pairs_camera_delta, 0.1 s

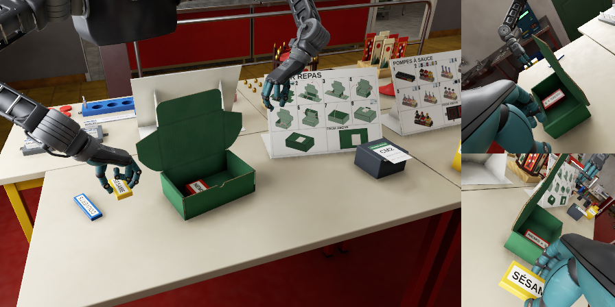R -285 82 914, 3 86 51, 85 -29 43, 35, tips 15 21 124, 24 70 125, 6 71 125, -10 43 56. L 138 -151 1074, -3 88 48, 84 -24 48, 30, tips 15 -24 125, 24 -69 125, 6 -69 125, -10 -40 66. Base. Camera 1474, -3 -86 -51

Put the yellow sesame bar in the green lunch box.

R: position x=+47 y=-13 z=+20 rotation rx=+0.0 ry=-0.4 rz=-0.3 grip=-15 thumb thumb_x=+1 thumb_y=+17 thumb_z=-4 index index_x=-1 index_y=-10 index_z=-2 middle middle_x=+0 middle_y=-9 middle_z=-3 ring ring_x=+0 ring_y=+0 ring_z=+0 | L: position x=+0 y=+0 z=+0 rotation rx=+0.0 ry=+0.0 rz=+0.0 grip=+1 thumb thumb_x=+0 thumb_y=-1 thumb_z=+0 index index_x=+0 index_y=-1 index_z=+0 middle middle_x=+0 middle_y=+0 middle_z=+0 ring ring_x=+0 ring_y=+0 ring_z=+1 | base forward=+0 left=+0 turn_left=+0.0
